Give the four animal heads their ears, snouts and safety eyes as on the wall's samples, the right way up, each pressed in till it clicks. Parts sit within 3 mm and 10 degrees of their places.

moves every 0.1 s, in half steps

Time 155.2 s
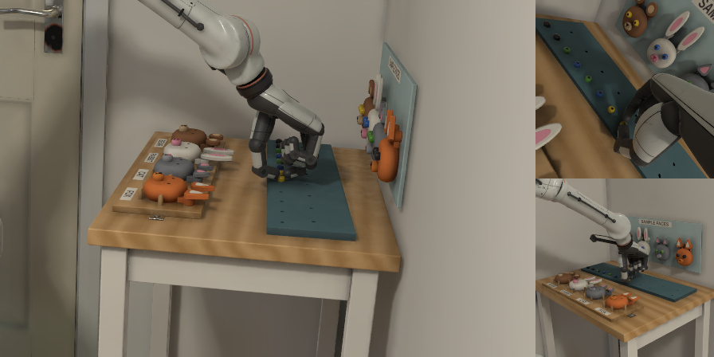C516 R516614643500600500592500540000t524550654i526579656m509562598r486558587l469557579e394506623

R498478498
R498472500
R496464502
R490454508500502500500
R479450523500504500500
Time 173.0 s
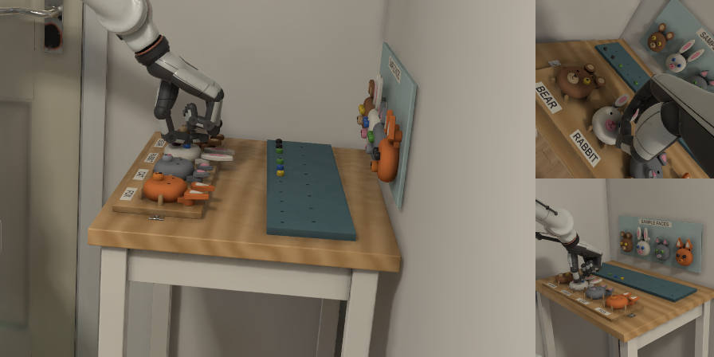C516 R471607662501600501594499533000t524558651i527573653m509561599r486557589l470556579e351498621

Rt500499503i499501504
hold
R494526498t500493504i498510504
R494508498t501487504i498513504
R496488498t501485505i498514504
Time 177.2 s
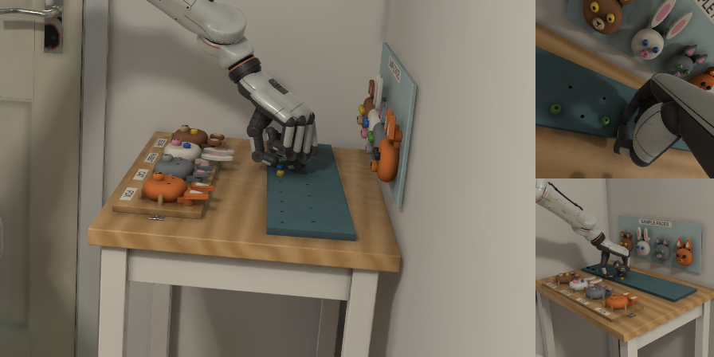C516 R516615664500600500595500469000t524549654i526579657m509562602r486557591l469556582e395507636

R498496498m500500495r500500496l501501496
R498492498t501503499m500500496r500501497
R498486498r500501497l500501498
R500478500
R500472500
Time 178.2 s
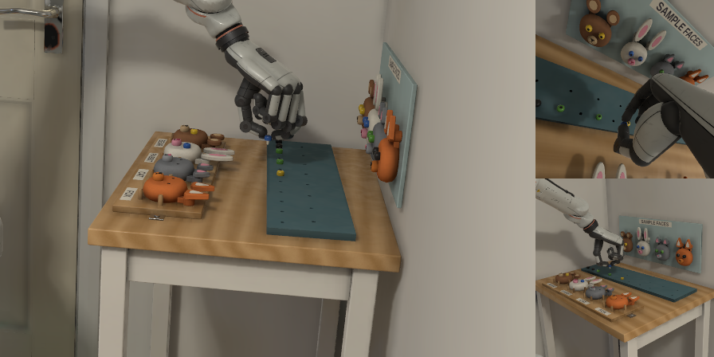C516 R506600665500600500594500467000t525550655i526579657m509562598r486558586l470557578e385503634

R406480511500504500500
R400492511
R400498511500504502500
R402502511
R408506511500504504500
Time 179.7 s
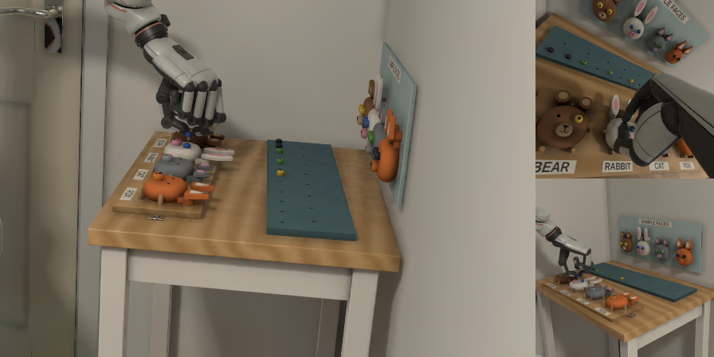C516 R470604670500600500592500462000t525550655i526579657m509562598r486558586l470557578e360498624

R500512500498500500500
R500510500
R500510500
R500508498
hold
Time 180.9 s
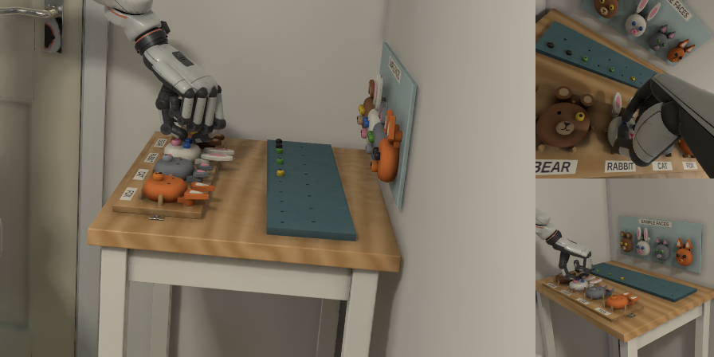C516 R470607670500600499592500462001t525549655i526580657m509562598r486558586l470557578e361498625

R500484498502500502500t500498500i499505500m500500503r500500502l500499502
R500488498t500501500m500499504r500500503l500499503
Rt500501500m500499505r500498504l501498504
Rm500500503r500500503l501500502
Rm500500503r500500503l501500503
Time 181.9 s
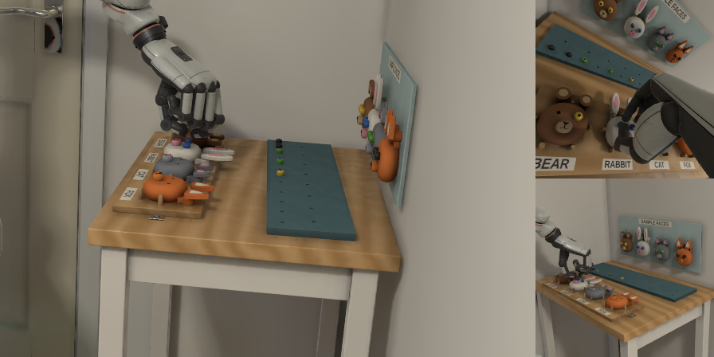C516 R469605669500600500593500463000t525553655i526579657m509562605r486557594l470556585e359498623

R500506500t500503500i500495500
R500512498t500504500
R498518498t500504500
R498526498t501505497i501495497m500500499r499501499l500500499
R498532498t502516491i503485491m500500496r499501497l500500497
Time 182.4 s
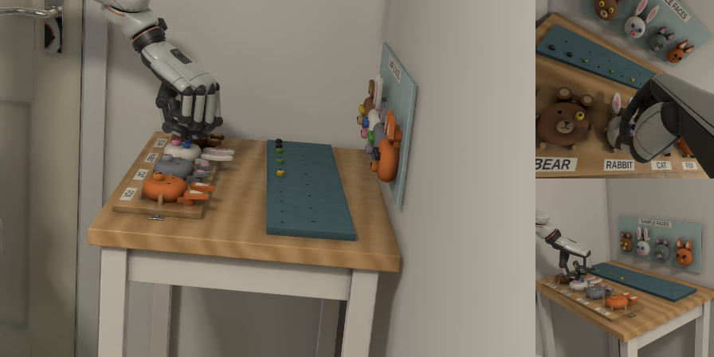C516 R470606670501600501593499463000t524556654i527574655m509562605r486557593l470556585e360498624

R498536496t504525486i505476485m500499495r500500496l501501496
Rt505527485i505475484m500500495r500500496l501501496
Rm500500495r500500496l501501496
Ri505476485m500500496r500500496l501501497
Rt501500503i499502504m499500507r500500506l500499505
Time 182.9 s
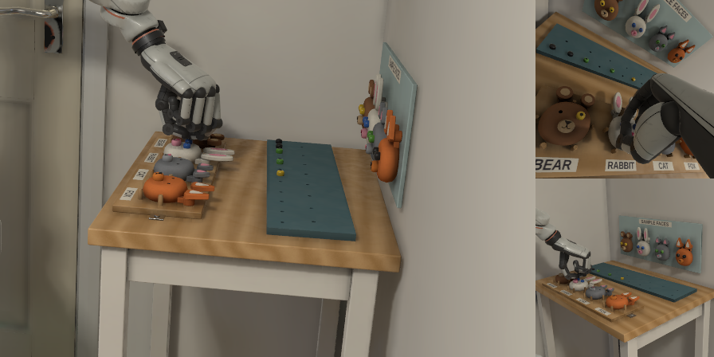C516 R470607670502600501593499463000t524557651i528572653m509562597r486557587l470557578e360498624

R498526494t501495503i498510504m500500504r500500504l500499503
R498508494t501489503i498515504m500500503r500500503l500500502
R498488496498498504500i498514503m500500503r500500502l500500502
R510478498498486502500t500489504i497513504m500500503
R528476501500472500500t500497501i499504501m500500503
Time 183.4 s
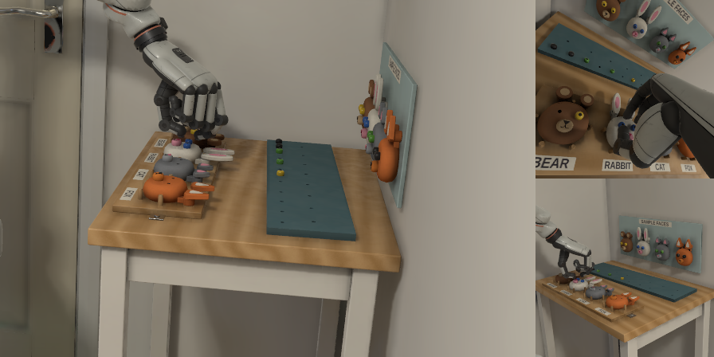C516 R470605670500600500594500467006t524547655i525587657m509561604r486557593l469556584e359498623

R552486504500466500500i500499500
R572494508500466500500t500501499
R588498509502466500500
R596498509502464498500t500501500
R598498507502464496500
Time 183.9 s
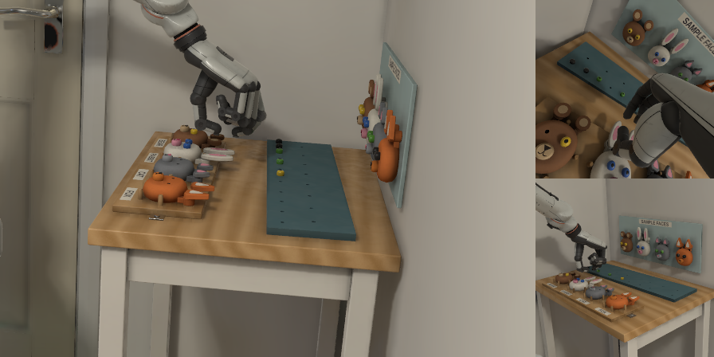C516 R490603672498600499600502500006t524546654i525587657m509561606r486557594l469556584e371499628

R596502509502466496500
R588512507502466498500
R576522505502466498500
R554528504504466496500
R526530501504470496500
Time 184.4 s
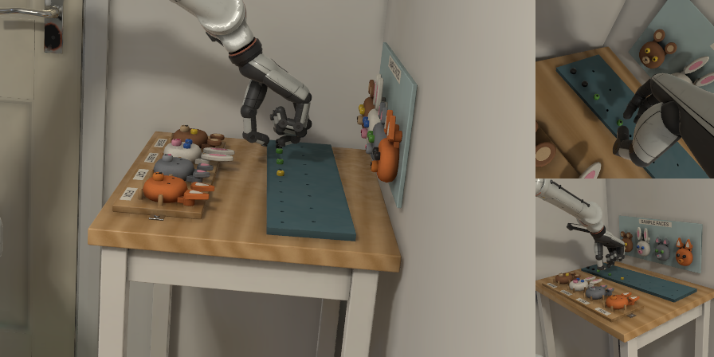C516 R512608674498600499595502532006t524547655i525587657m509561606r486557594l469556584e391505632

R510518500502482496500
R502504500502494498500
hold
hold
R506504502
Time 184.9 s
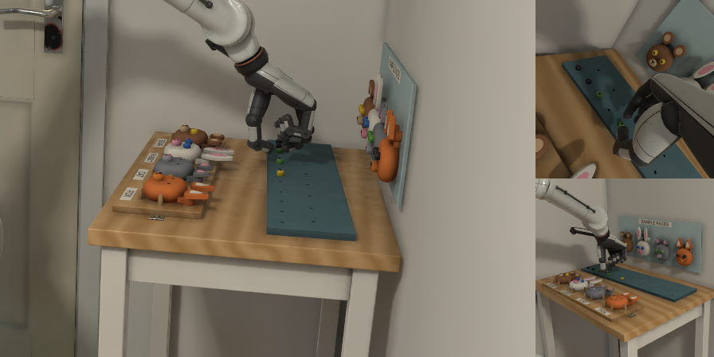C516 R514610674500600500592501540006t524547655i525587657m509561606r486557594l469556584e393506632

R512510502
R510514502
R504516500
R502514500
R500512500
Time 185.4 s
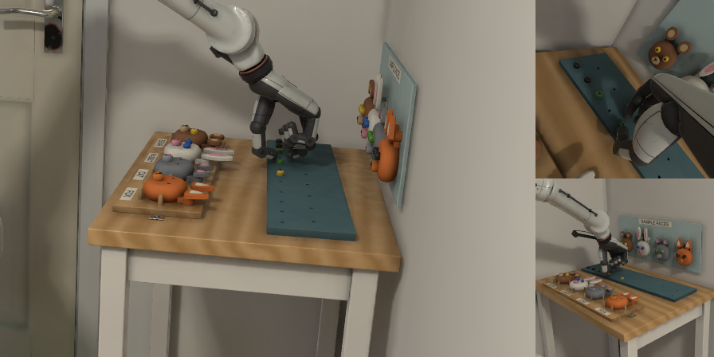C516 R516614675500600500592500540006t524547655i525587657m509561606r486557594l469556584e397508633

R498508500
hold
hold
hold
Rt500504500i500495500
hold
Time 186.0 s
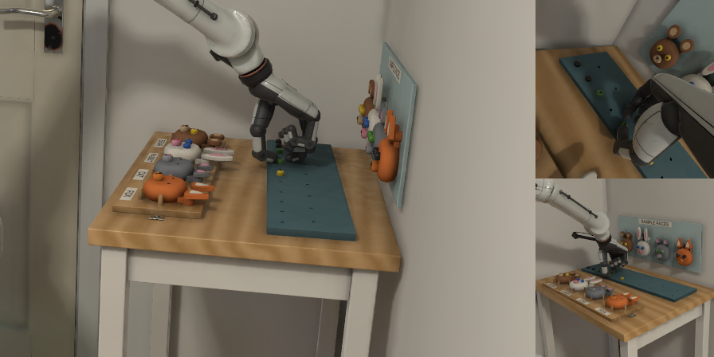C516 R516615675500600500592500540003t524549655i525584657m509561606r486557594l469556584e397508633

Rt500504500i501495500
Rt500498500i501495500
R500498498i501495500
Ri500495500
Ri500495500
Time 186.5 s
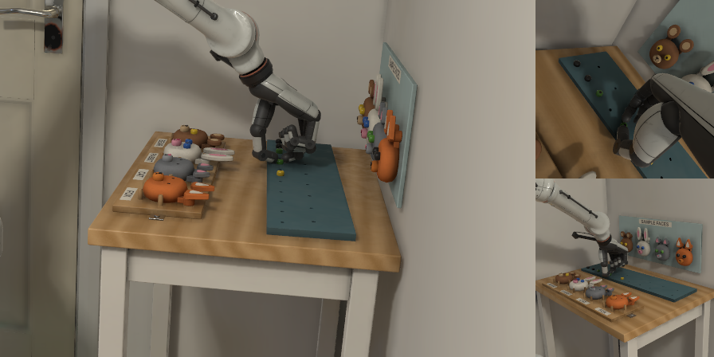C516 R516615675500600500592500540001t524547655i526577657m509561606r486557594l469556584e397508633

Rt500504499i500499499m500501498r500500499l501500499
R498498500m500500496r500501496l501500497
R498496500t500506498i500498498m500500495r500500496l501500496
R498492498t500504499m500500495r500500496l500500496
R498486498t501504499m500500496r500501497l500501497
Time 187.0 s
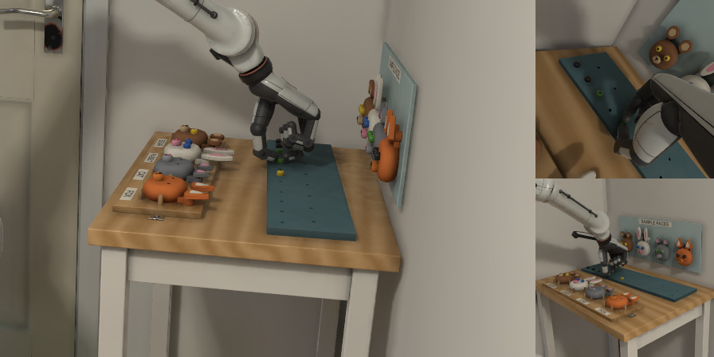C516 R516614675500600500592500540000t524549655i526578657m509562599r486557589l470556580e397508633

R498478498r499501497
R500472500
R496462496
R488450490500502500500
R471446473500504500500
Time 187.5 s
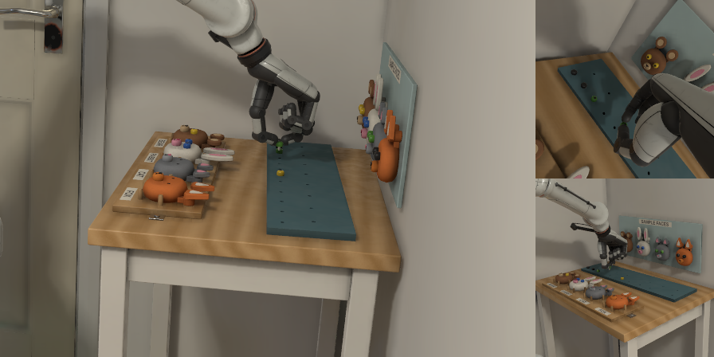C516 R514604673500600500592500539000t524549655i526578657m509562598r486558587l469557578e393506631

R448454454500504500500
R432468438500504500500
R424484431500504502500
R417494427500504502500
R417498425500504502500
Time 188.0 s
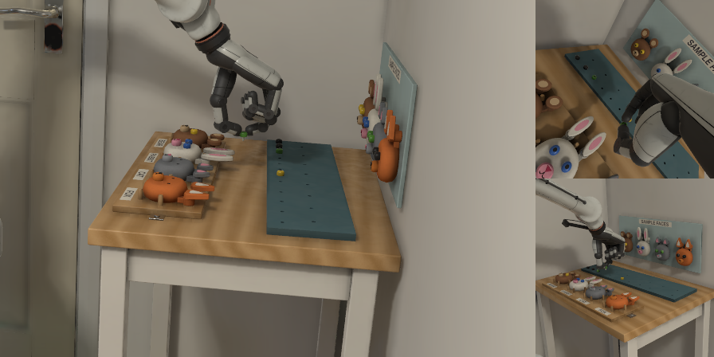C516 R495598656501600501594499535000t524549655i526578657m509562598r486558587l469557578e372499625

R419500427498504502500
R417502427498504504500
R419504427498504504500
R426506431498504504500
R438510442498504504500
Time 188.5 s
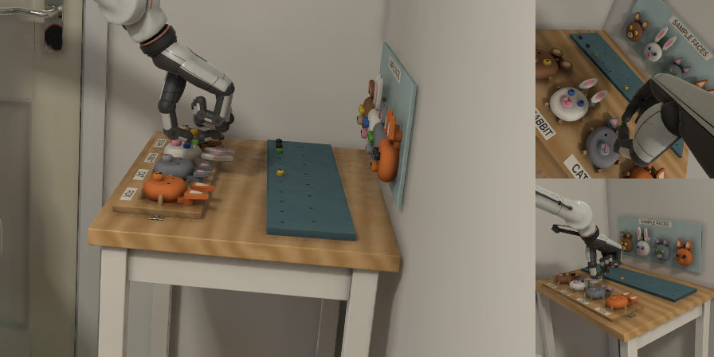C516 R474599637501600501595499531000t524549655i526578657m509562598r486558587l469557578e349498623

R455516460498506504500
R473516477
hold
R498502496
hold
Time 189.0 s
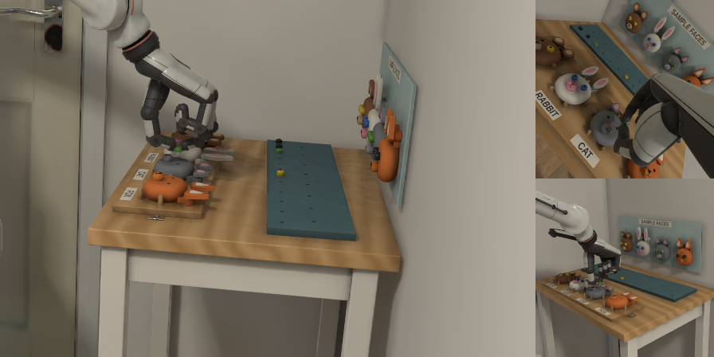C516 R469602632500600500596500529000t524549655i526578657m509562598r486558587l469557578e343499624

R500500500500500500500
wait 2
R500510500
R500518500498500500500
R500518500
R500512500
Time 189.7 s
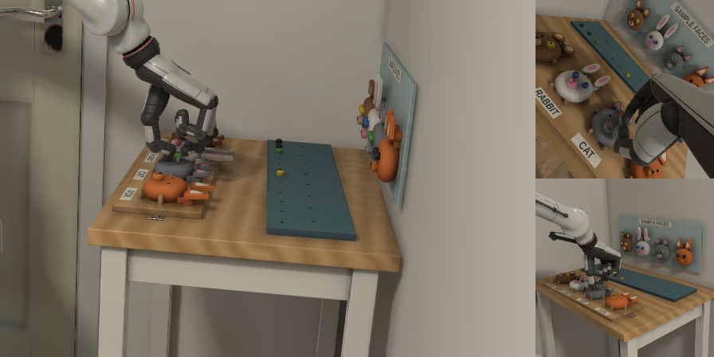C516 R469605632499600500596501529000t524549655i526578657m509562598r486558587l469557578e345499623

R500510500
R500510500
R500506498
R502502498
hold
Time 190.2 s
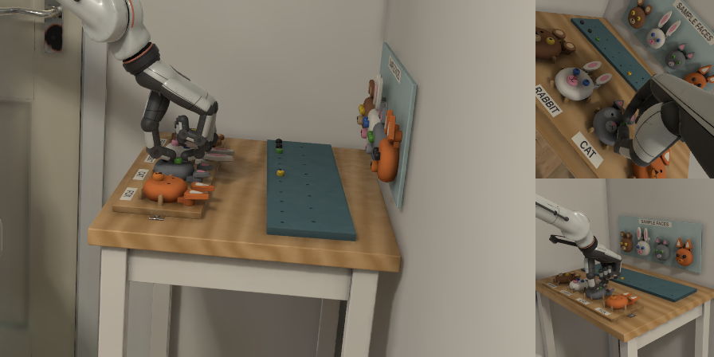C516 R469607632500600500596501529000t524549655i526578657m509562598r486558587l469557578e346499623

hold
hold
R500500498t500502499i500498499
Rt500501500i500499500
Rt500499500i500501500
R500496500t500498500i500502500
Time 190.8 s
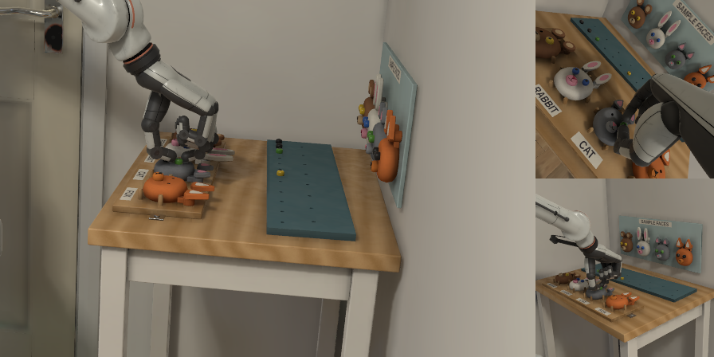C516 R469607632500600500596500529000t524549655i526579657m509562598r486558587l469557578e346499623

R500490500t500497500i500503500
R500484500502498500500t500497500i499506500m500500502r500500502l500500501
Rt500499500m500500503r500500503l500500502
R498496500t500502499m500500503l500500502
Rm499500503r500500503l500500502
Rt500502500m499500503r500500503l501500502
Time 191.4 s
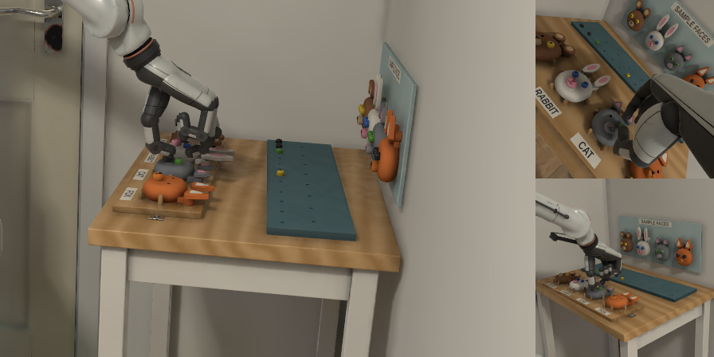C516 R469605632500600500595500530004t524548654i525585657m509561601r486558590l469557581e345499623

Rt500503500i500496499m500500504r500499504l501498504
R498498496t500505500i501494499
R498498494500498498500l501499502
Rt500503500i501495500
R500502498t500503500i500495500
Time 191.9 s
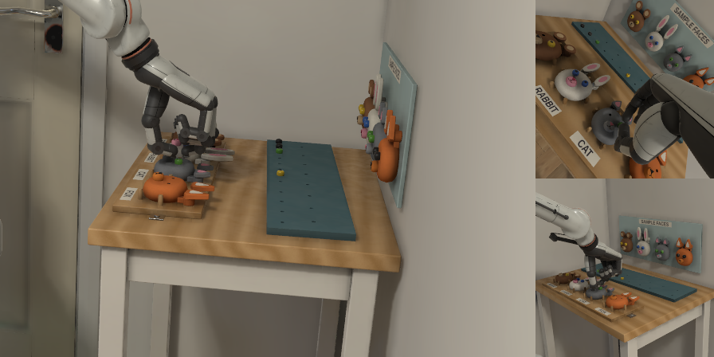C516 R469605632501600500595499531000t524553655i526579657m509561605r486557594l470555585e345499624

R500508500t500503500i500495500
R498514500t500504500i500496500
R498518500t500504500
R498526500t500504500
R496532500t501503498i501496498
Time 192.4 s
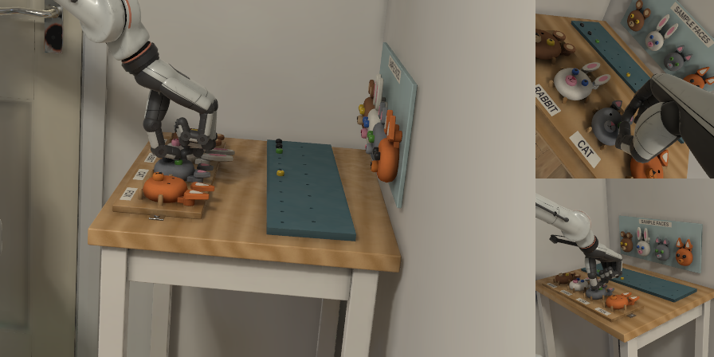C516 R470606632501600501595498530000t524557654i527575656m509561605r486557594l470555585e346499624

R496534498t502513493i503486492m500501497r500501497l500501497
Rt504523487i505477486m500499495r500500496l501500496
R494532500t504527486i505475485m500500495r500500496l501501496
R494530500m500500495r500500496l501501496
Rm500500495r500500496l501501496
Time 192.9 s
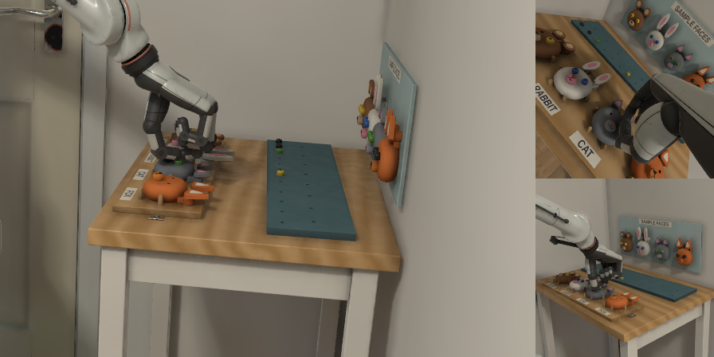C516 R470607631502600501595498530000t525558651i527573653m510562599r486557589l470556580e346499624

R496526500t500494503i498509504m499502505r500500503l500499502
R496508500t500488503i498515504m499502506r500500503l500499503
R494488498498500502500t500485504i497516504r500500503
R494476488498504502500t500484504i498513503m500500502r500500503l500500503
R491472474500508500500t500494501i499504500
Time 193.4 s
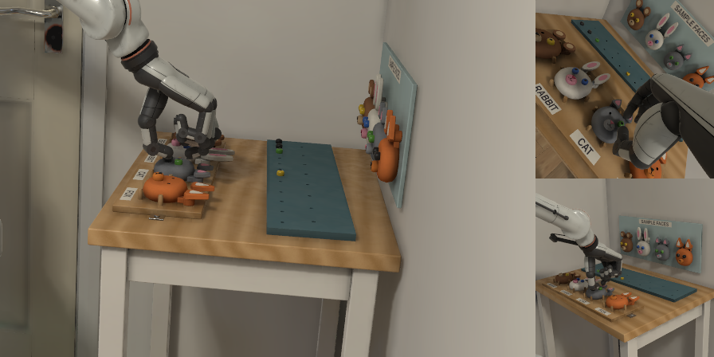C516 R469604630500600500596500529011t525544655i525589657m509563603r486556591l470556582e344499624

R484484449500510500500t500499500m500499502l500500503
R476492429500510500500t500502500
R473496419500508500500m500499501l501500501
R473500419500508500500
R478502433498510502500
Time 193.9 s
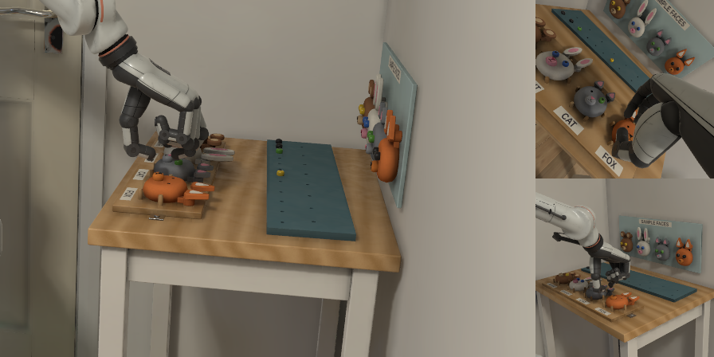C516 R463602612501600501598499521011t525544655i525590656m509562605r486557593l470556585e339500628

R484502451498510502500
R491500474498506502500
hold
hold
hold
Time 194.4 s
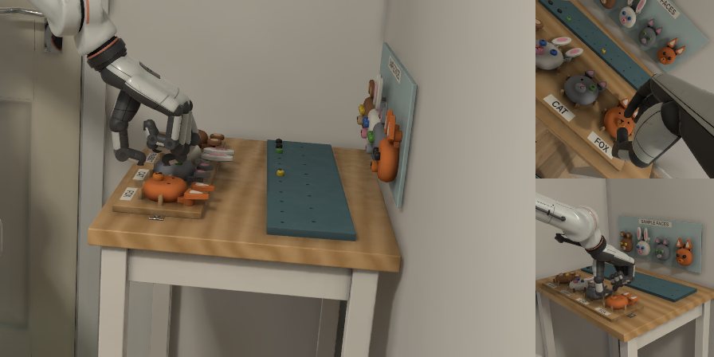C516 R461602606500600500599500516011t525544655i525590656m509562605r486557593l470556585e339500630

R508506500
R514512500
R512518500
R506518500
R502520500
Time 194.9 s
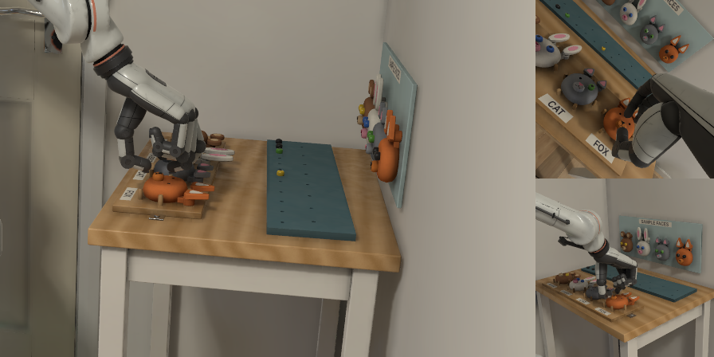C516 R463605606500600500599500516011t525544655i525590656m509562605r486557593l470556585e343499628

R500518500
R500510500
hold
R498500500
hold
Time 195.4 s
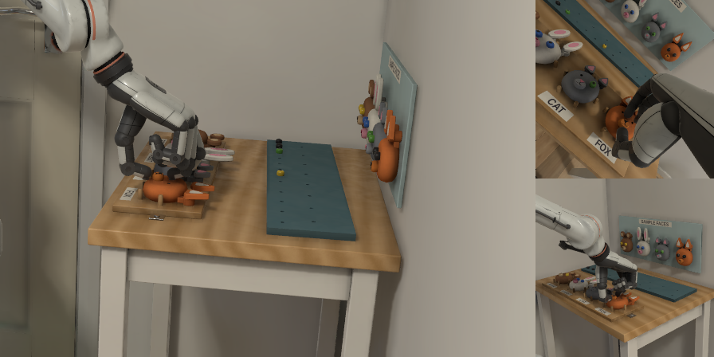C516 R463608606500600500599500516011t525544655i525590656m509562605r486557593l470556585e344499628

Rt500502500i500498501
R500502500500498500500t500504500i501496501
R500504500i501495500
R498506500t499504500i500495500
R498506500t500498499i500495500
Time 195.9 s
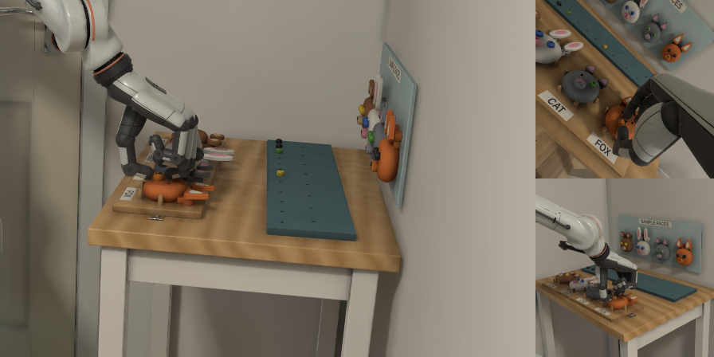C516 R463608606501600500599499517005t524547655i526585656m509562605r486557593l470556585e344499628

R498508500i500496501
R498508500500502502500t500503498i500497499l500500499
R496508500500512502500m500500498r500501498l500500498
R496508500498522500500t500505499i500498499m500500497l500500498
R496506500498526500500r500501498l500500498
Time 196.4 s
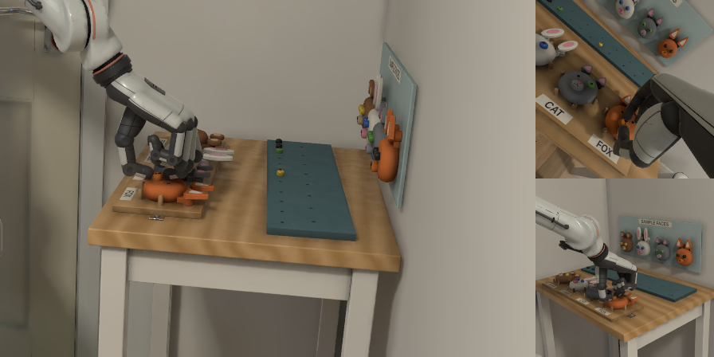C516 R463608606500600500600500508003t524547654i526582655m509562603r486557592l470556583e342499628

R498506500500528500500m500500498
R498506500500528502500r500500499
R498506500498528502500t502504499i500497500r500500499l501500499
R498506500498526500500
R498506500498524500500
